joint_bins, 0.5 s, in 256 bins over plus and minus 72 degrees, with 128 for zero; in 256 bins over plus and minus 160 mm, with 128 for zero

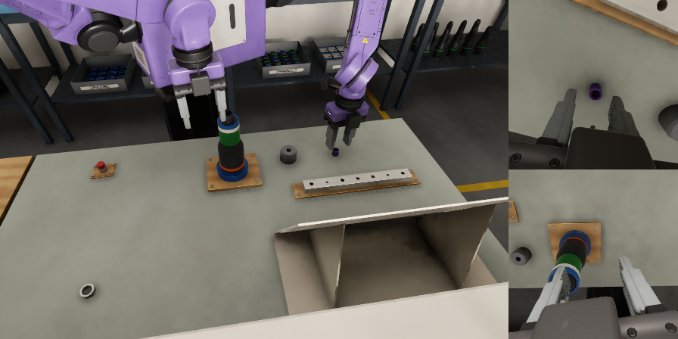R joints 148 42 50 132 -32 -82 107, 347 -134 223, 0 1 -100, -25 -97 -1, 63. L joints 137 19 15 120 -43 -35 41, 423 210 46, 0 0 -100, -25 -97 0, 42. Torso joints 735. Base. Camera 838 -314 601, -59 36 -72, 53 85 -2

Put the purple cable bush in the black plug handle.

124 157 105 128 102 122 111 170 128 128 128 128 128 128 128 114 128 128 128 128
